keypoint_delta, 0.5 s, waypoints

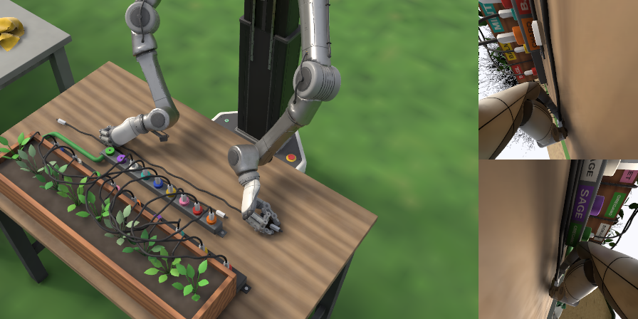R -433 1330 1220, -69 44 58, -63 4 -78, 7, tips 16 33 135, 17 66 135, 7 47 80, -11 43 71. L 127 1330 848, 77 44 -46, 53 -3 85, 9, tips 16 -33 134, 16 -68 135, 7 -47 81, -11 -43 72. Base. Camera 1340, 1 77 64, 100 -2 0

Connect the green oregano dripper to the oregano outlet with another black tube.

R500502500495502494504502505t502524493i503479493m500500497r500500497 L500502500495500494502500506t501497500i501505500m500500500r500501499 B500500500
